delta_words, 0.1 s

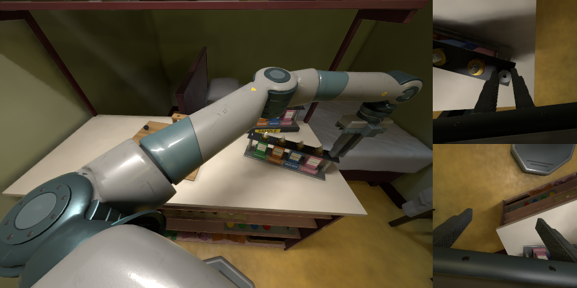R 448 296 78, 0 100 0, -83 0 56, 128. L 470 420 379, 0 100 0, 100 0 1, 24. Base. Head 34 44. Camera 554, 0 70 72, 100 0 0

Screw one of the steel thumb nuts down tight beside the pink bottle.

R right 0 tipaway 0 L down 2 away 1 cw 36 close 24 B500500500
